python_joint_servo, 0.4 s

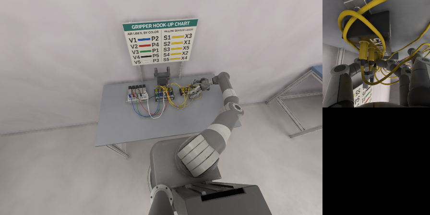R joints 62 110 92 43 161 -98 20, 691 -238 911, 26 78 -57, -95 32 0, 4, tips 0 -17 160, 30 94 177, 0 10 162, -30 94 176. Torso joints 910. Base. Camera 6 147 1763, 51 -8 -86, -15 -99 0
arm.servo_j([1.084, 1.917, 1.611, 0.758, 2.801, -1.710, 0.348])
arm.gripper.move(0.004)
arm.move_thumb(0.000, -0.017, 0.160)
arm.move_index(0.030, 0.094, 0.177)
arm.move_middle(0.000, 0.010, 0.162)
arm.move_ring(-0.030, 0.094, 0.176)
torso.move(0.910)
base.move(0.000, 0.000, 0.000)

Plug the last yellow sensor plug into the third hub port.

arm.servo_j([1.093, 1.912, 1.603, 0.780, 2.791, -1.699, 0.359])
arm.gripper.move(0.000)
arm.move_thumb(0.000, -0.010, 0.153)
arm.move_index(0.030, 0.109, 0.169)
arm.move_middle(0.000, -0.001, 0.152)
arm.move_ring(-0.030, 0.109, 0.169)
